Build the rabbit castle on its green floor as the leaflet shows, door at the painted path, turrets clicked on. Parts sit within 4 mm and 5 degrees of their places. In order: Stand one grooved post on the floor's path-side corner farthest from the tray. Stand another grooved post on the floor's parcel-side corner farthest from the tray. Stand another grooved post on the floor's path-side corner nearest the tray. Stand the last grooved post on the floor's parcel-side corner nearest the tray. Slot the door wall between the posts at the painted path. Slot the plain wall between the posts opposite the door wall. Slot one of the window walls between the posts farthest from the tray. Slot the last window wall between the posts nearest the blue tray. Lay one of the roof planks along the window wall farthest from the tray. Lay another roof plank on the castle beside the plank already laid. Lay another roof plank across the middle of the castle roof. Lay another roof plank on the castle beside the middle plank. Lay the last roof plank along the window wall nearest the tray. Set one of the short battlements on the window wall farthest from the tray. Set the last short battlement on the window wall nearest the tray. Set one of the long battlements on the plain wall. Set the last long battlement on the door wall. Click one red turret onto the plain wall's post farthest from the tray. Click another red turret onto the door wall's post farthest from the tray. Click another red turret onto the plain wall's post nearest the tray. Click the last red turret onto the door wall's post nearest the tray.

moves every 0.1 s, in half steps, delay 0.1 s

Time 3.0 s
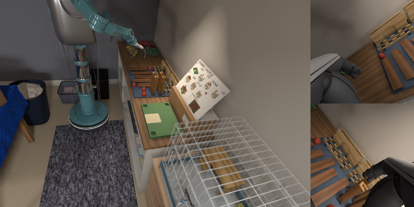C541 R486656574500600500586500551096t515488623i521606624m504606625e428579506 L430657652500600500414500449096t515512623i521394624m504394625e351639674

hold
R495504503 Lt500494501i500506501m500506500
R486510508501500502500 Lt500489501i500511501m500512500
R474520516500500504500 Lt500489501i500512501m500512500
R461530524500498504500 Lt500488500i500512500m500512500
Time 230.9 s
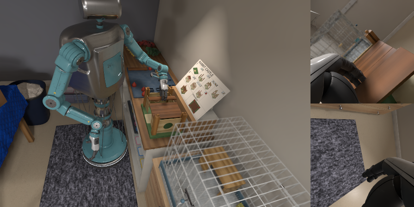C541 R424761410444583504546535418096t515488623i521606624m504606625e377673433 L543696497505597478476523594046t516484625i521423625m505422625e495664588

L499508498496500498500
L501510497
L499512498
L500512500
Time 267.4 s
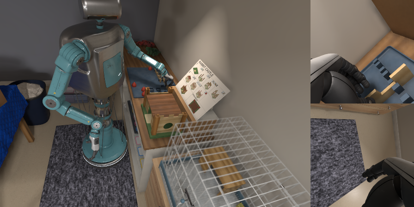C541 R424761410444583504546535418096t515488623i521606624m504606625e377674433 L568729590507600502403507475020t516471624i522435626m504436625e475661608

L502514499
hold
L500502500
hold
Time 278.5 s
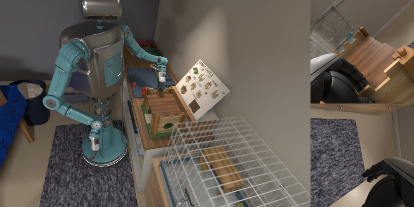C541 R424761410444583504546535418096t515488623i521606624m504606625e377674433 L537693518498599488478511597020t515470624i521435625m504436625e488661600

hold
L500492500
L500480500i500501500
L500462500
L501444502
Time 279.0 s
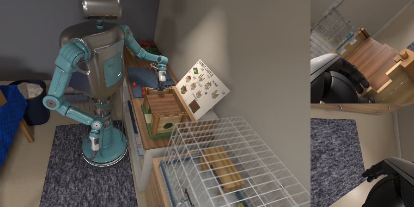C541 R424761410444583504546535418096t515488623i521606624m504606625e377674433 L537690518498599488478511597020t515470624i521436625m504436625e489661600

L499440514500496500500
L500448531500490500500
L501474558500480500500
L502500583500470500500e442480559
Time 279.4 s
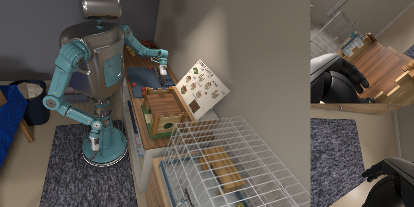C541 R424761410444583504546535418096t515488623i521606624m504606625e377674433 L537678523499599488473511596020t515470624i521436625m504436625e491656604

L502524602500464500500e418484562
L503540611502460499500e406488553
L503546616504460500500e402494539
L504546617503460501500e405502521
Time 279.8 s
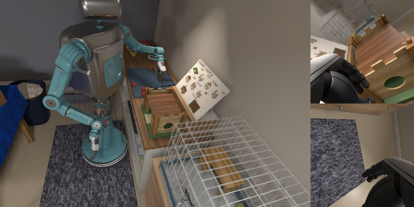C541 R424761410444583504546535418096t515488623i521606624m504606625e377674433 L538684545503599489448511585020t515470624i521436625m504436625e475653616

L505548619503458501500
L505548619504458500500
L504548617504458500500
L504550617503458501500
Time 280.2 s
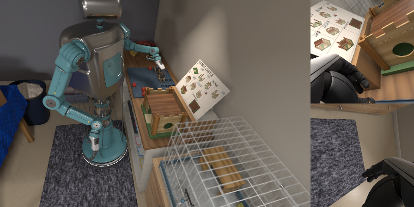C541 R424761410444583504546535418096t515488623i521606624m504606625e377673433 L539694571506599492425510565020t515470624i521436625m504436625e456653619

L504548617503458501500
L504548617503458501500
L504548617503458501500
L504548617503458501500
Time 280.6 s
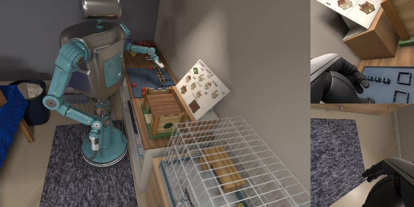C541 R424761410444583504546535418096t515488623i521606624m504606625e377673433 L540704596507600494408509539020t515470624i521436625m504436625e445655617

L504548617503458501500
L506548616503458501500
L505548615503458501500
L505548615503458501500
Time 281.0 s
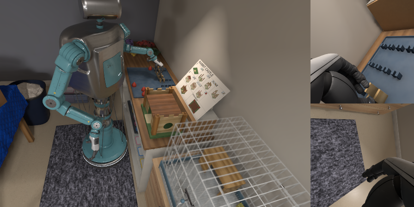C541 R424761410444583504546535418096t515488623i521606624m504606625e377673433 L541714622508600498401508509020t515470624i521436625m504436625e444657615

L505546607501460502500
L505542596501464502500
L504532575503474501500
L503522550503482501500
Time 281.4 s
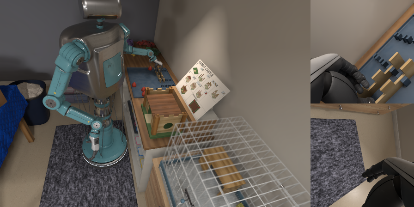C541 R424761410444583504546535418096t515488623i521606624m504606625e377673433 L542723644507600500402507481020t515470624i521436625m504436625e450659614

L503512524
L502504508
L501500502500498500500
hold
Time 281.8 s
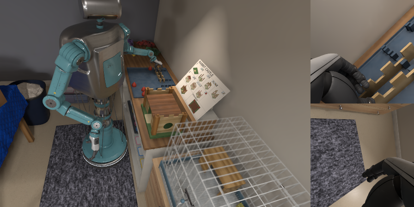C541 R424761410444583504546535418096t515488623i521606624m504606625e377673433 L542725650507600501403507476020t515470624i521436625m504436625e453659614

hold
L501508497
L501518497503500501500
L501530497
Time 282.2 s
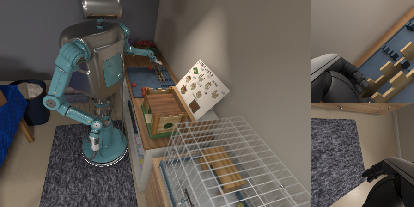C541 R424761410444583504546535418096t515488623i521606624m504606625e377673433 L542726649507600501403507475020t515470624i521436625m504436625e454660614

L502536499
L502530499
L502520499
L499512498
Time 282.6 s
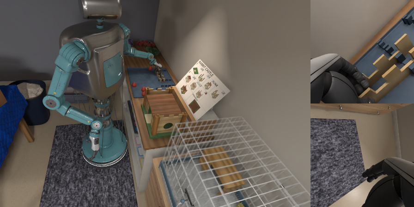C541 R424761410444583504546535418096t515488623i521606624m504606625e377673433 L543732649506600502403507475020t515470624i521436625m504436625e456661612

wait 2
L501500502
hold
Lt500498500i500502500m500502500
Lt500496500i500504500m500505500
Li500504500
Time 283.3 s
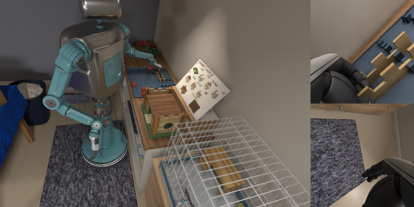C541 R424761410444583504546535418096t515488623i521606624m504606625e377673433 L542733649506600503403507475019t515470624i521436625m504437625e457662612

Lt500496500i500504500m500505500
Lt500496500i500504500m500505500
Li500504500m500505500
Lt500496500i500505500m500505500
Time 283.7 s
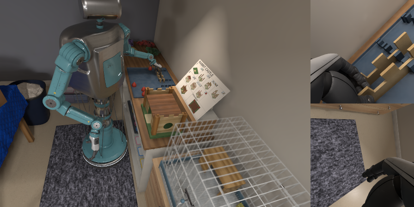C541 R424761410444583504546535418096t515488623i521606624m504606625e377673433 L542733649506600502403507475009t516466624i521441625m504443625e457662612

Lt499496500i500505500m500505500
Lt499501500i500505500m500500499
Lt500497499i500502499m500502499
Lt501489496i499506497m501504497
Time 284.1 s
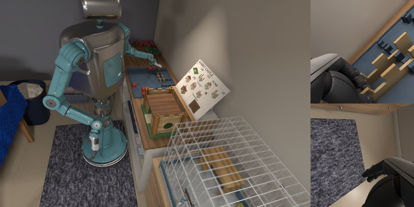C541 R424761410444583504546535418096t515488623i521606624m504606625e377673433 L543733649506600503403507475003t515464625i521446626m504446626e457662612

Lt502482493i499510495m501507497
Lt502480493i499511495m501508497
Li499511495
Lt502482493
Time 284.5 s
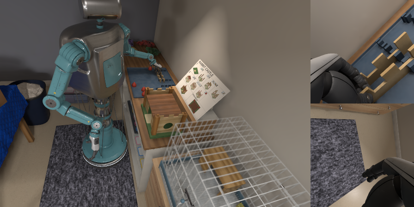C541 R424761410444583504546535418096t515488623i521606624m504606625e377673433 L543733649506600503403507475001t515462624i521446625m504446625e457662612

hold
Lm500508496
Lt503482493
hold
hold
hold
Lt502482493
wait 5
L500488500
L500474500
L499456498
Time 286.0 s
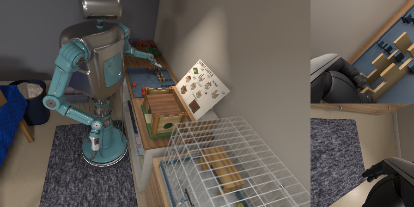C541 R424761410444583504546535418096t515488623i521606624m504606625e377673433 L543732649506600503403507475001t516462624i521446625m504446626e457662612

L501442494
L504430479
L506426461
L511430437e478508490
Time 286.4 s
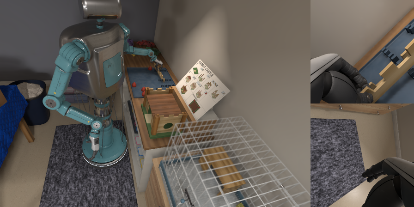C541 R424761410444583504546535418096t515488623i521606624m504606625e377673433 L543720647506600503403507475000t516462624i521446625m504446626e451659614

L516436415
L519440401497500499500
L521442393
L520444391
